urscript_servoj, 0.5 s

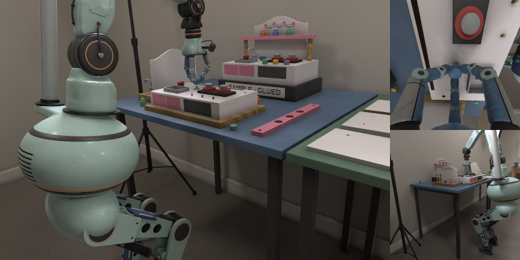R joints 8 1 127 2 41 -159, 334 -47 873, 1 -1 -100, -87 49 -1, 20, tips 0 -18 146, 16 10 145, -16 8 146. Torso joints 156. Base. Camera -453 -860 1060, 65 69 -32, 71 -70 -7
servoj([0.1326, 0.0167, 2.2111, 0.0329, 0.7075, -2.7788])
rq_move(218)
set_thumb([0.000, -0.018, 0.146])
set_index([0.016, 0.010, 0.145])
set_middle([-0.016, 0.008, 0.146])
set_torso([0.156])
set_base([0.000, 0.000, 0.0000])

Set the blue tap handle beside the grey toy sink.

servoj([0.1284, 0.0246, 2.2159, 0.0300, 0.6952, -2.7710])
rq_move(245)
set_thumb([0.000, -0.001, 0.137])
set_index([-0.006, -0.003, 0.132])
set_middle([0.006, -0.004, 0.132])
